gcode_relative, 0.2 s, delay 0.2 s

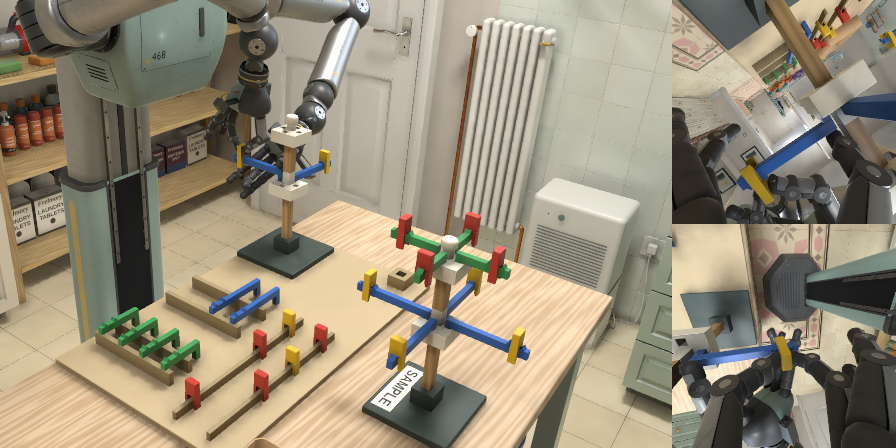R 265 48 228, -18 1 -98, -98 -3 18, 4, tips 0 -10 142, 23 78 145, 0 12 146, -23 77 145. L 316 55 180, 21 -95 -22, 78 2 63, 100, tips 0 59 145, 23 -103 129, 0 -58 147, -23 -102 130. Base. Camera 1214 -1026 795, -49 74 -46, 82 57 6

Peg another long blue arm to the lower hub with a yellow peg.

T1 G91 G1 X0.2 Y-0.8 Z-2.9 A0.0 B0.0 C0.0 S0.0
T2 G91 G1 X-0.4 Y0.4 Z-2.7 A0.0 B0.0 C0.0 S100.6
